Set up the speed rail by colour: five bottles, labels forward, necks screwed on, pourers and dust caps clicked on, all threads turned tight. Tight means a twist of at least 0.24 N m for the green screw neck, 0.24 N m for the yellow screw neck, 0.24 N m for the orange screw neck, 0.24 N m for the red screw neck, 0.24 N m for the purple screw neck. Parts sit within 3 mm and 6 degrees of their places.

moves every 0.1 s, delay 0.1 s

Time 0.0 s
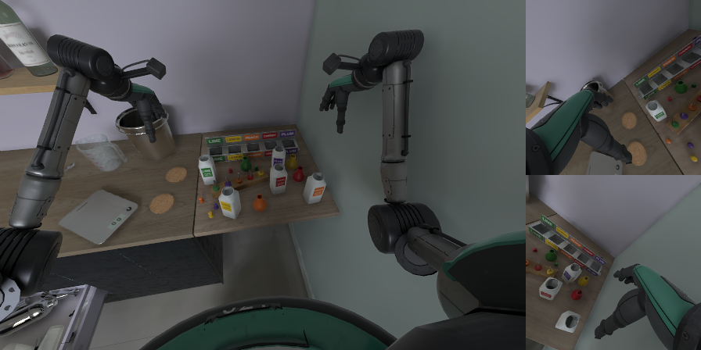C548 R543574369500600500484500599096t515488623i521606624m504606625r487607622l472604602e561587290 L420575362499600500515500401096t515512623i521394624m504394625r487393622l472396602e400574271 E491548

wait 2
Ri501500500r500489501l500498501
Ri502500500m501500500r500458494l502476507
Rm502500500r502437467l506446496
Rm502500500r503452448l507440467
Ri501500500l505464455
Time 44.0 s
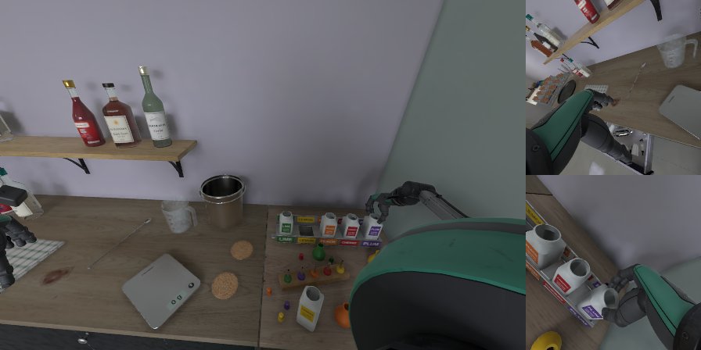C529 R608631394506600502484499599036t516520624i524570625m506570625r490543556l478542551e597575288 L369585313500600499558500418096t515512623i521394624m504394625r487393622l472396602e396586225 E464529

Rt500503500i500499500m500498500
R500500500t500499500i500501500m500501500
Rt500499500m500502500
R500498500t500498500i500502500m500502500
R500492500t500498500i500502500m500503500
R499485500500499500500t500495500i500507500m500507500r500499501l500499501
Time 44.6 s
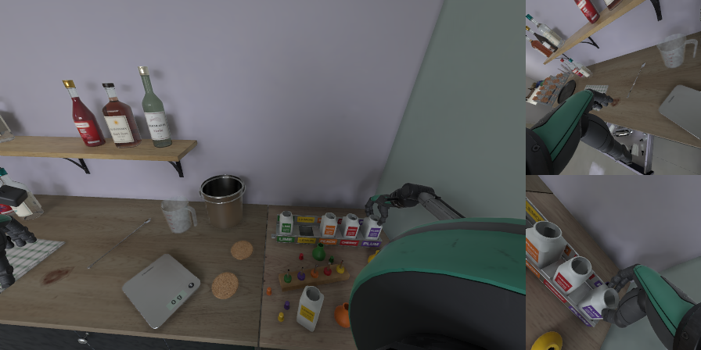C529 R608631394506600502484499599041t515517625i524573626m506573626r490543556l478542551e597575287 L369585313500600499558500418096t515512623i521394624m504394625r487393622l472396602e396586225 E464529

R497479497500496500500t500493500i500509500m500509500r500497503l500499504
R493477493499493500500t500496500r500498506l500499503
R482483483499491500500r500500505l501499505
R472492474500489501500r500500503l501499504e506507474
R464498466500487501500r500500502l501499504e505510468
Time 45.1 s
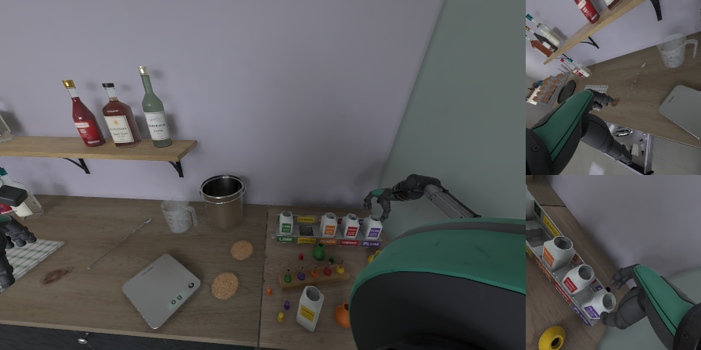C529 R601622388506600502471500596055t515512625i524582626m506582626r490541562l479540557e600575281 L369585313500600499558500418096t515512623i521394624m504394625r487393622l472396602e396586225 E464529

R460499462499486501500r500500502l500500502e503510468
R458498461499485501500r500500502e501509468
R458499461499485501500r500500502l500500501e500507470
R458499461499485502500r500500502e500505472
R458499461498485502500
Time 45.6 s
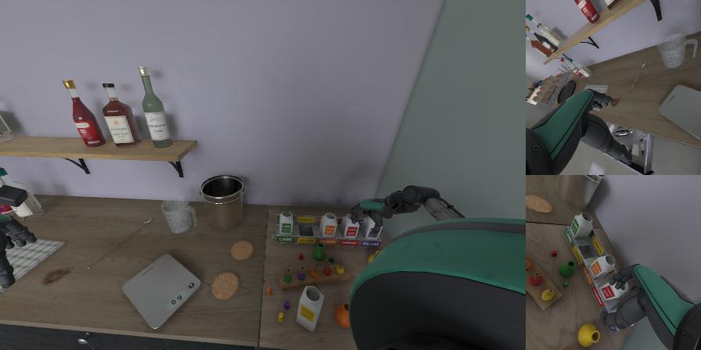C529 R580622368504600503448500585055t515512625i524582626m506582626r490540565l479539560e601580265 L369586313500600499558500418096t515512623i521394624m504394625r487393622l472396602e396586225 E464529

R458499461498485501500
R457499461499485501500e490514477
R457499460499485502500e489515478
R457498461499485502500e492509480
R458499461498485501500e495504482
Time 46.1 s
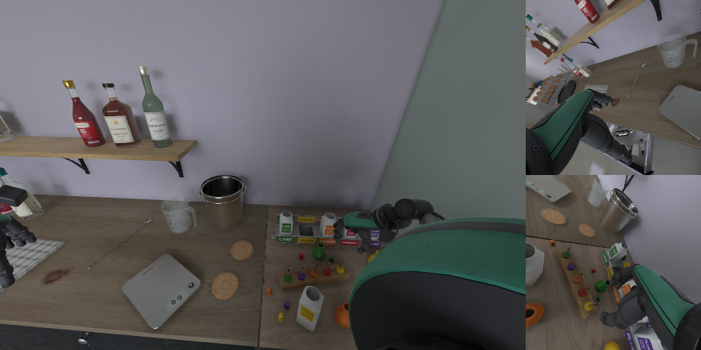C529 R558621348502600503427500569055t515512625i524582626m506582626r490540566l479539560e597584252 L369585313500600499558500418096t515512623i521394624m504394625r487393622l472396602e396586225 E464529

R458499461498485501500e489510483
R457499461498485501500e489510484
R457498461499485501500e493505487
R459498462499485501500
R463499465498486501500
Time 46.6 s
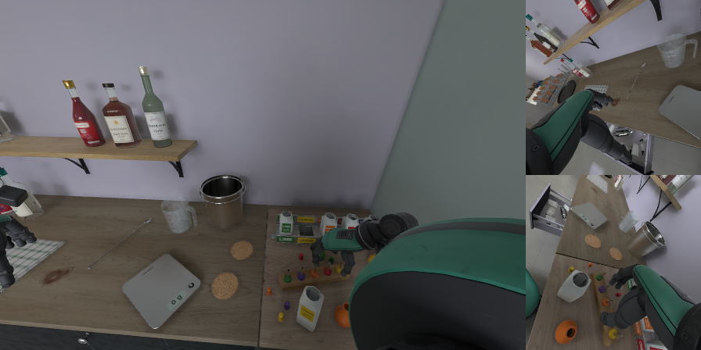C529 R537620328501600502412500547055t515512625i524582626m506582626r490540566l479539560e594587245 L369585313500600499558500418096t515512623i521394624m504394625r487393622l472396602e396586225 E464529

R471504473498489501500
R480511482499491501500
R490516491499493501500
R497516497499495500500
R500510500
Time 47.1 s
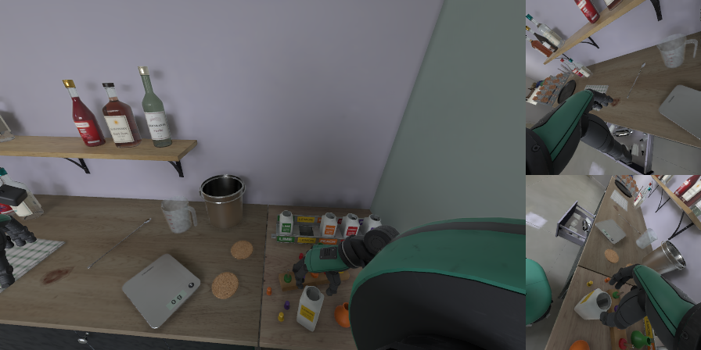C529 R527625320501600500406501533055t515512625i524582626m506582626r490540566l479539560e594586244 L369585313500600499558500418096t515512623i521394624m504394625r487393622l472396602e396586225 E464529

R500504500
hold
hold
R501502501
R501505501
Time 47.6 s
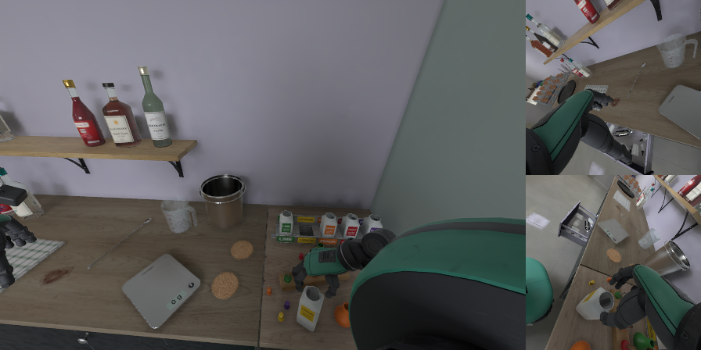C529 R528627320501600499406501533055t515512625i524582626m506582626r490540566l479539560e594586244 L369585313500600499558500418096t515512623i521394624m504394625r487393622l472396602e396586225 E464529

R501510501501500501500
R501513501t500503500i500497500m500497500
R501512501t500505500i500495500m500494500
R500508500i500495500
Rt500505500i500494500m500494500
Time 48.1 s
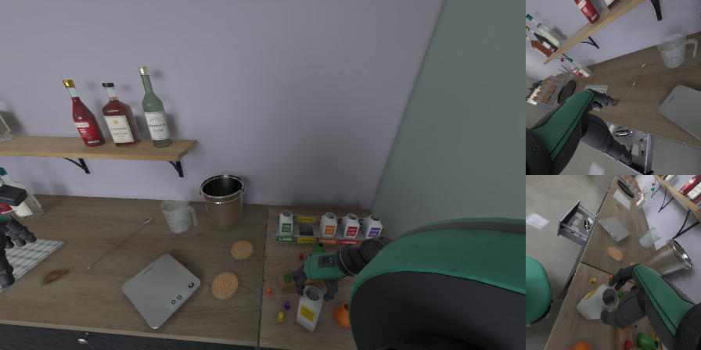C529 R528632320500600500405500533046t515516625i524577626m506577626r490540566l479539560e593587243 L369585313500600499558500418096t515512623i521394624m504394625r487393622l472396602e396586225 E464529

Rt500504500i500494500m500494500
Rt500504500i500494500m500494500
Rt500505500i500493500m500494500
Rt500500499i500496500m500499500
Rt500505499i499498499m500498499l500500499
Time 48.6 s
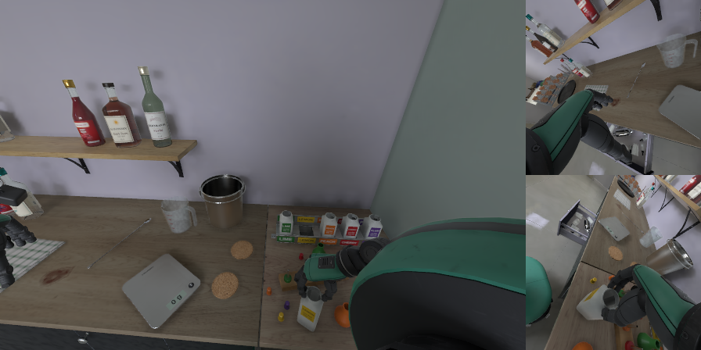C529 R528632320500600500406500533037t515518625i524570626m506570626r490540566l479539560e593587243 L369585313500600499558500418096t515512623i521394624m504394625r487393622l472396602e396586225 E464529

R500500500t500510498i499497499m500496498r500500497l500500498
R500499500t501514498i499495499m500495498l501500497
R500492500500499500500i499494499m500495498r500500497
R500482500500498500500i499493498m500493498r500500497l501501497
R500467501500496500500r500500497
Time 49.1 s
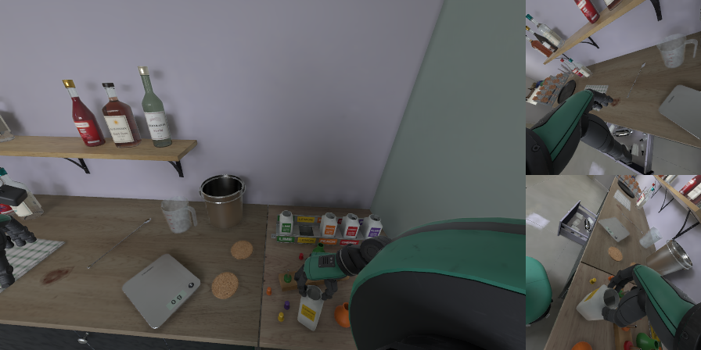C529 R528629320500600500405500531035t515520624i524570626m506570626r490540562l479540556e594586243 L369585313500600499558500418096t515512623i521394624m504394625r487393622l472396602e396586225 E464529

R500456503500494500500r500500497l500500498
R502455514500493500500r500500497l500500498
R504462527499493500500
R507477543499492500500r500501497l500501498
R509489553500492500500
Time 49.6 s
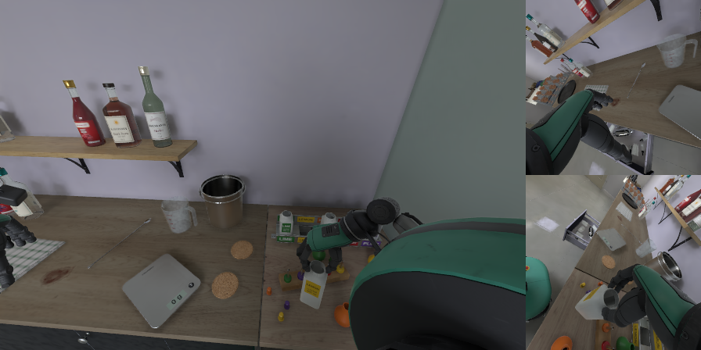C529 R530610331500600500402500520035t515520624i524570625m506570626r491541558l479540553e598584262 L369585313500600499558500418096t515512623i521394624m504394625r487393622l472396602e396586226 E464529

R510496558500492500500
R510497558500492500500r499501499l500501499
R510498557500492500500
R510498557501492500500
R510498557501492500500
